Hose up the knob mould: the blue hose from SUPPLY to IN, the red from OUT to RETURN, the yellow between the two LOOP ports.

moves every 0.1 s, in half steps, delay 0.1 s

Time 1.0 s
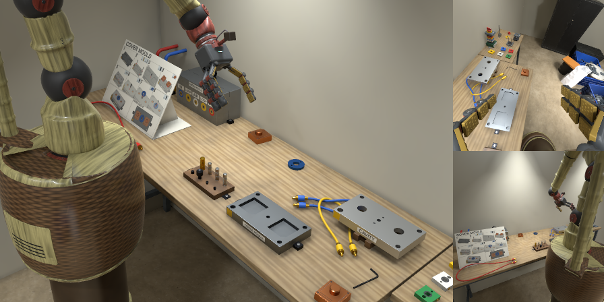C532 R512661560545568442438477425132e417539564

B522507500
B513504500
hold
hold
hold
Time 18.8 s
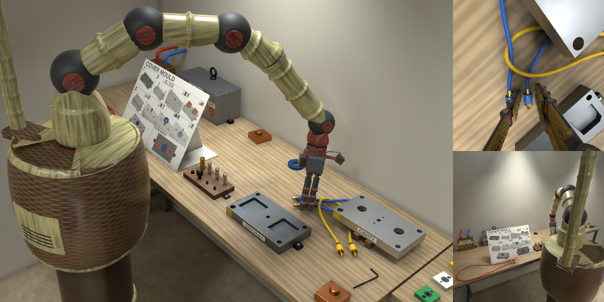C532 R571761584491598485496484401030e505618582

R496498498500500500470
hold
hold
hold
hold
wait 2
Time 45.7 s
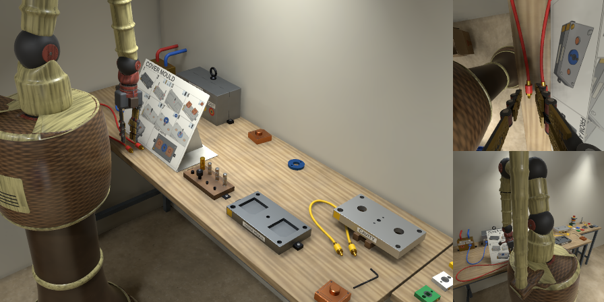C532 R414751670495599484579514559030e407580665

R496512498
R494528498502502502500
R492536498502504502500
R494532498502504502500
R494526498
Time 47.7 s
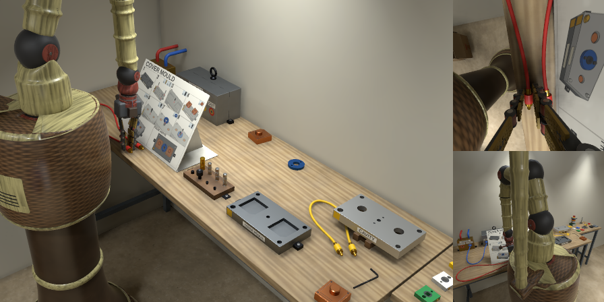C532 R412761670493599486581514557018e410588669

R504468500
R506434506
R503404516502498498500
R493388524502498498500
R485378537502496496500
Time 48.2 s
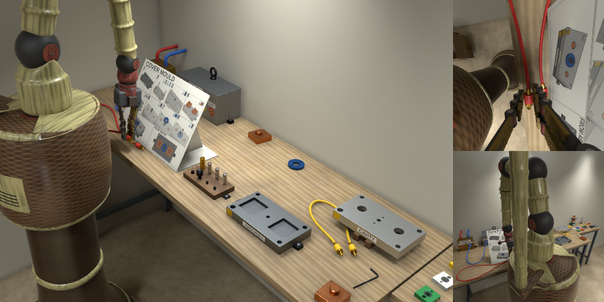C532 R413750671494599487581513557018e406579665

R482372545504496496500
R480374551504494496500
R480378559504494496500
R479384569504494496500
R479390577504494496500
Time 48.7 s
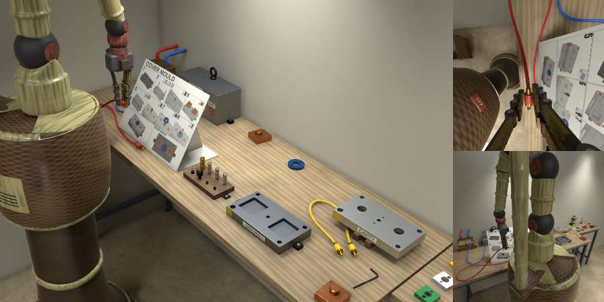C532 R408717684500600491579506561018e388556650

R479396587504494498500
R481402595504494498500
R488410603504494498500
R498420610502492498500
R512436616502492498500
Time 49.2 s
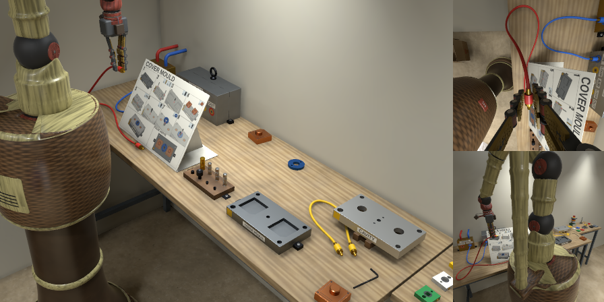C532 R404695705504600494576501565018e378547644

R524450621502492500500
R540468619502492500500
R554484616504490500500
R572510603504488500500
R585532587502488500500
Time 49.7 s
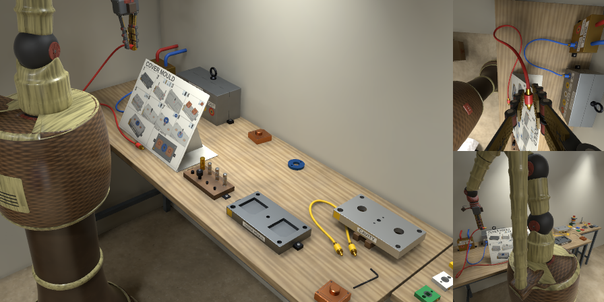C532 R412685739504600494570501572018e381552660

R596556560502488498500
R601572538504488498500
R603584514504486498500
R600588498504484498500
R593592481502482498500
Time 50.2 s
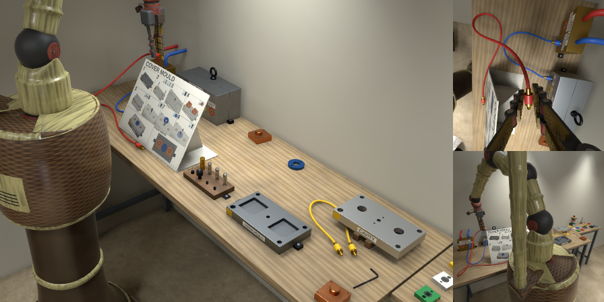C532 R436701752504600495561501579018e396567677

R589594465502482498500
R580596447502480498500
R574596433502476498500
R569592425502468498500
R569588421500458498500
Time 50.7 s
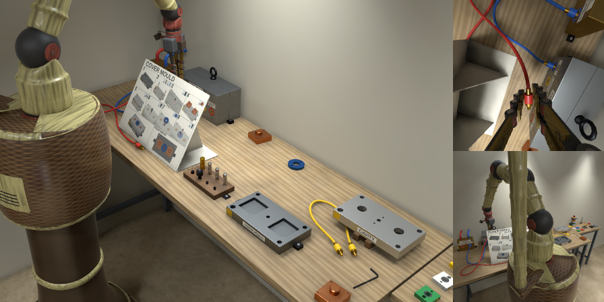C532 R455723744505600496548501588018e410581681

R571582421500444498500
R569574423500432498500
R560556432502424498500
R548540442500424498500
R536526455500430498500
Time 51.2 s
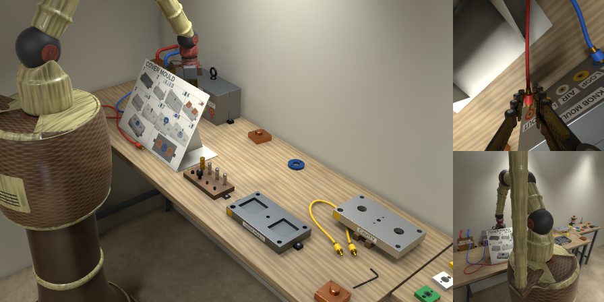C532 R474745724506600501493500600018e425591676

R529518465500436498500
R523510475500444498500
R515506479500452500500
R511502486498460500500
R508500490500468500500
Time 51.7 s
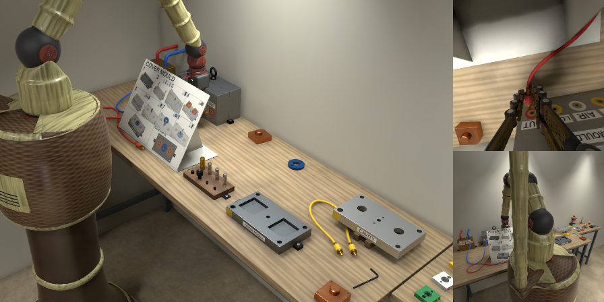C532 R481749717505600504446499584018e431594672

R504498494500480498500
R500496496
R498494498
hold
hold
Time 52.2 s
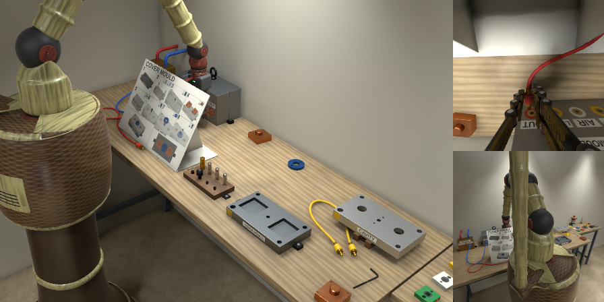C532 R482749716506600505436500577018e432594671

hold
hold
R496496498
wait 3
R500496508500498502500
R505496516498496502500
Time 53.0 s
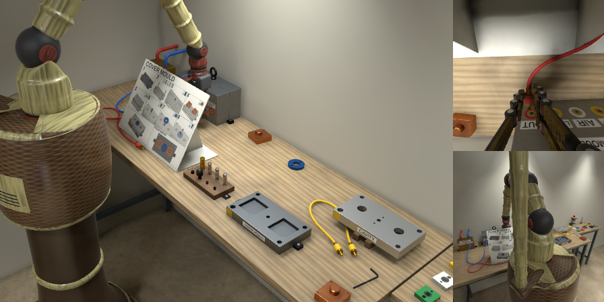C532 R482749716506600504436500577018e432594671

R509496518
R506498512500498500500
R506498506
R504498502
R504498502
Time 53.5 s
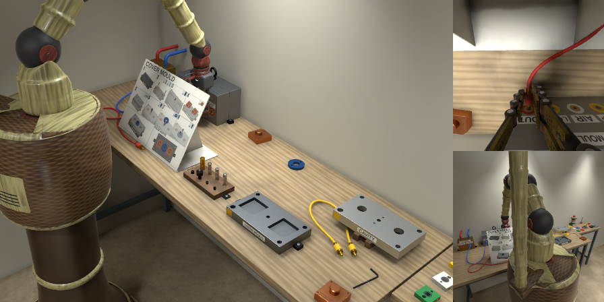C532 R484750719504600504435500576018e433597672

R502498502
R504496504
R506494506
R510492510
R515492513
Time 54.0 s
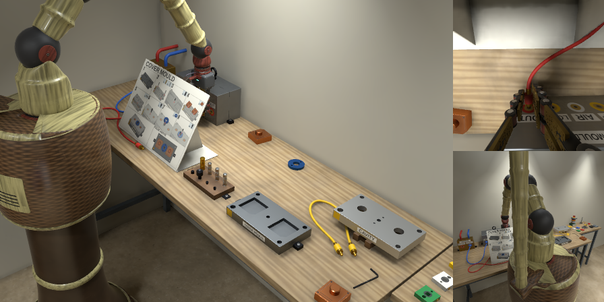C532 R484750720504600504435500576018e434598673

R519490515504498496500
R519490515
R523488519506500494500
R527486523
R531486527506500492500
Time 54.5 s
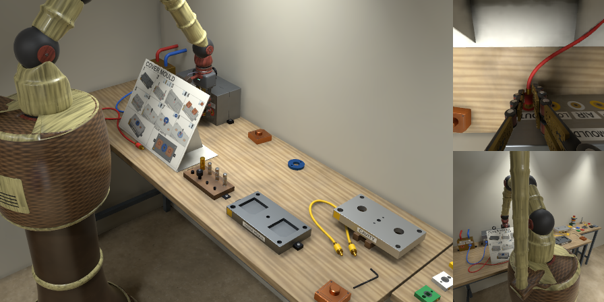C532 R485750721503600503435500576018e435599673

R535484529508500490500
hold
hold
R519486515506498494500
R508488506506498496500
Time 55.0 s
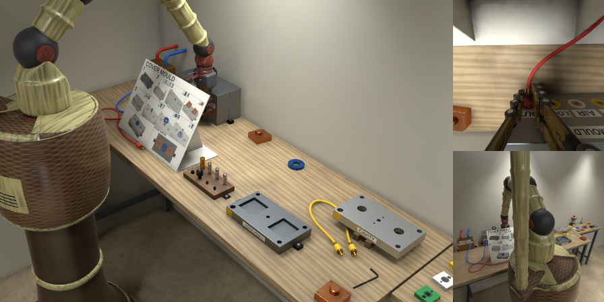C532 R486750722504600503435500576017e435600674

R498492498504500496500
R492494492502500498500
R490496492
hold
hold
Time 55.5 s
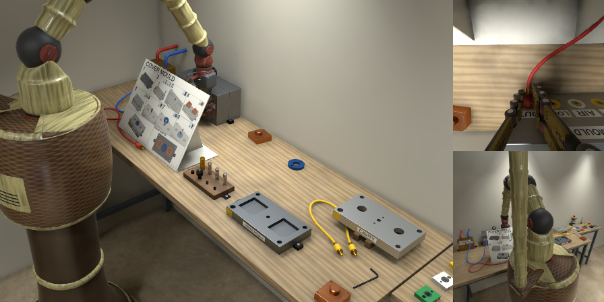C532 R486750722505600504435500576017e434598673

R496494496
hold
hold
hold
R494494496500500500512
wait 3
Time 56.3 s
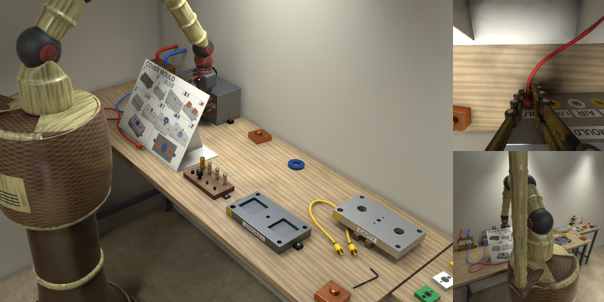C532 R486750722505600504435500576017e434598673

hold
hold
hold
hold
R498486498
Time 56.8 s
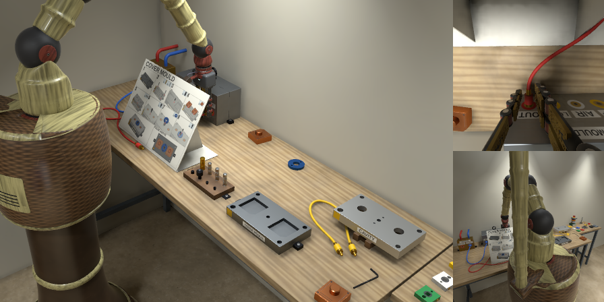C532 R486749721504600504435500576030e434598673

R494454494
R490420492500504500500
R486390493500512498500
R480376491502522498500
R478364491502532496500
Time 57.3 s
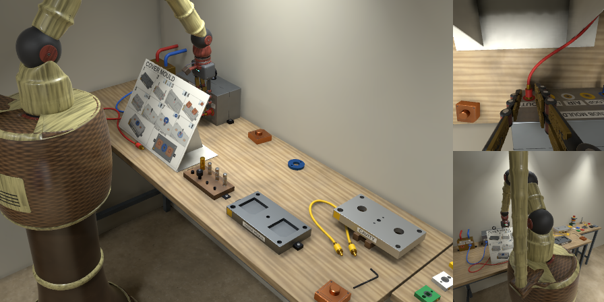C532 R485737720505600504437500578030e430588669

R474362487502542494500
R469360485502550492500
R461364477502556492500
R449372464500562494500
R432390450498568498500
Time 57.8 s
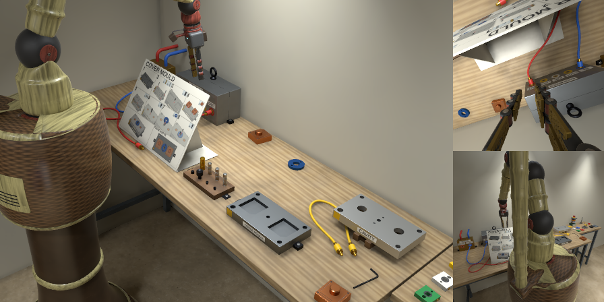C532 R478703717513599504470500595030e414564658

R414412437496570502500
R399442426494570506500
R391476418492566508500
R389508416494560510500
R393538418496552510500
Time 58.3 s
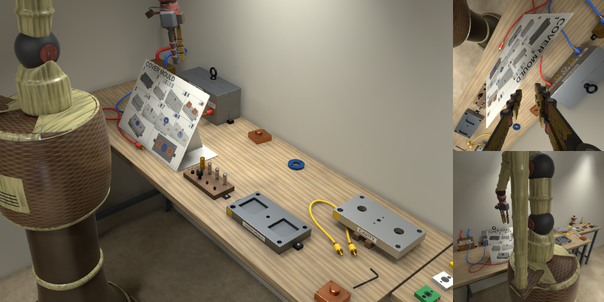C532 R457684701512599494527503596030e395549644

R399560424498546508500
R407580429500540506500
R418592437502532504500
R428606445502526502500
R440614456502522502500
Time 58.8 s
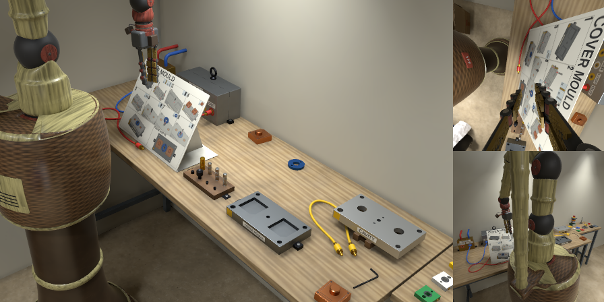C532 R433701683504600491561505579030e390549639

R453618468500516502500
R467616477500512500500
R477610487
R486600491
R490586494
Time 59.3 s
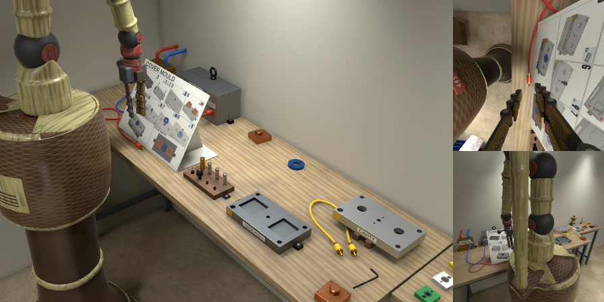C532 R422730675502599490571506570030e398563653

R492574494500502498500
R492560496
R494544496
R498520498
R500504498
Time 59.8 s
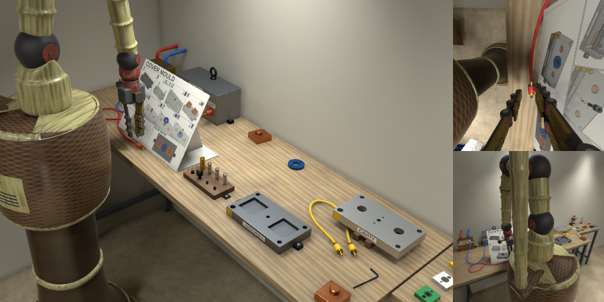C532 R419749675502599489572506569030e403578661

hold
hold
hold
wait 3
R502508498
R504518498502502500500
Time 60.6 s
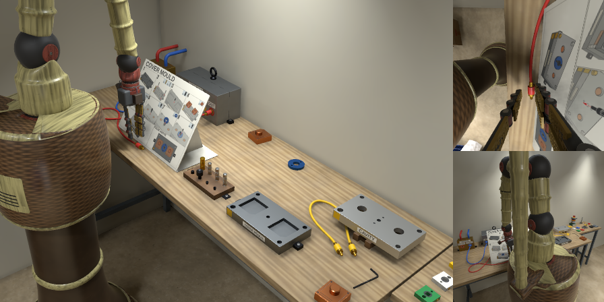C532 R419750675502599490572505569030e403579662

R504524498
R504522498502502502500
R500520496
R496520492
R492518490
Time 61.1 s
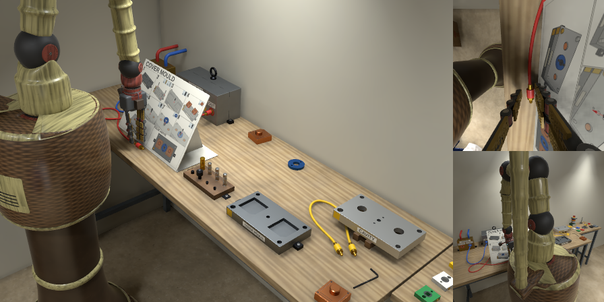C532 R420756674501600490573506568030e406584664

R488516488
R490516488
R492516492
hold
R498502496
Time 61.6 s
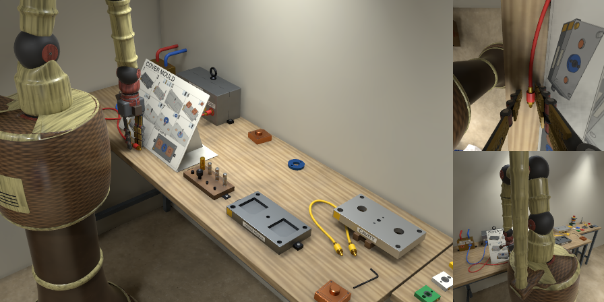C532 R418760673501600491573506569030e406589664

hold
hold
R498500500
R498498504
hold
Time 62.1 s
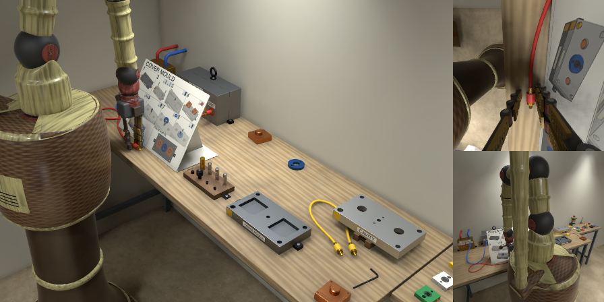C532 R418761672501600491573505568029e406589664

hold
hold
hold
R500500498500502500470
hold
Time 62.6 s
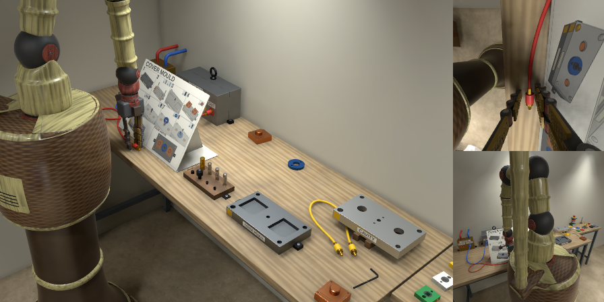C532 R418761673501600491573505568029e406589664

R498498498500500500500
hold
hold
R500498498
hold
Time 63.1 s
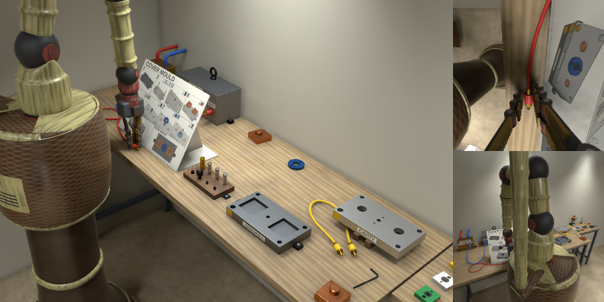C532 R417761673501600490573506568019e405589664

hold
hold
hold
R500492498
R502466500
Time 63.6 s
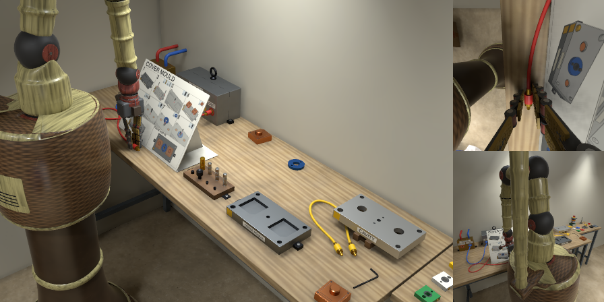C532 R417761673501600490573506568018e405589664

R500436504
R489410522
R473400541502496500500
R462398565502490500500
R453402580502486500500
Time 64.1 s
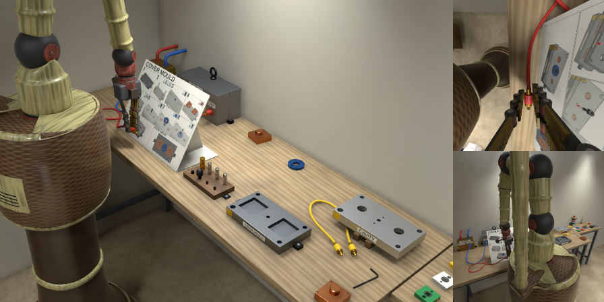C532 R415743679503600492572504570018e399575661

R447410590502482500500
R445416594502476502500
R444424598502472502500
R446428604504468502500
R448436610504464500500
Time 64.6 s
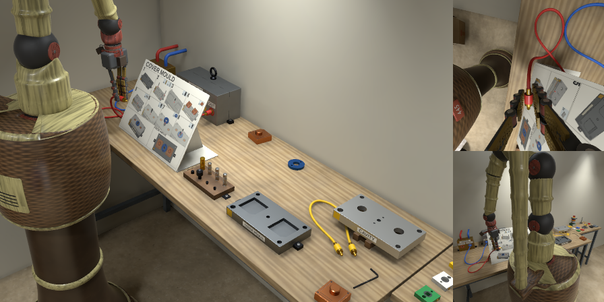C532 R402722703505600494557502582018e383561659

R452444616502460500500
R461460624502456500500
R471474629502452502500
R485488631502450502500
R493498632502448502500
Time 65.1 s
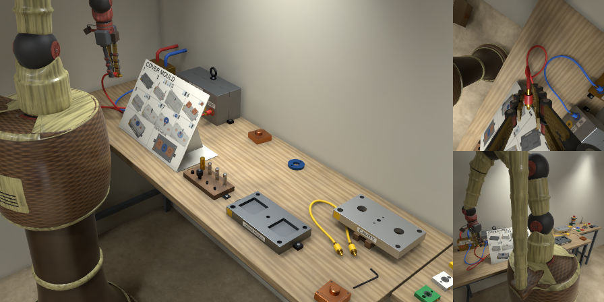C532 R391712734507600497523501597018e375561667

R499508632504448500500
R503512632504448500500
R511520630504448500500
R519528625502450500500
R528542621502452500500
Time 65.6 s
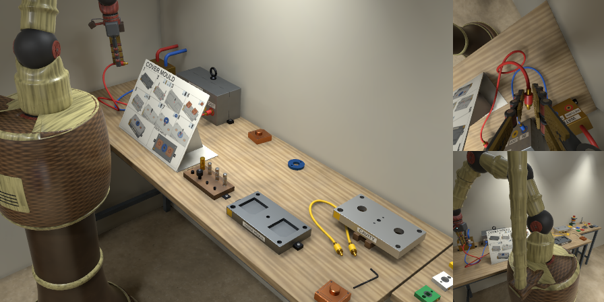C532 R391715765507600500482501598018e376575686

R538550615504456500500
R544558604504460500500
R548562594504464500500
R545564578504468500500
R540564565504474500500
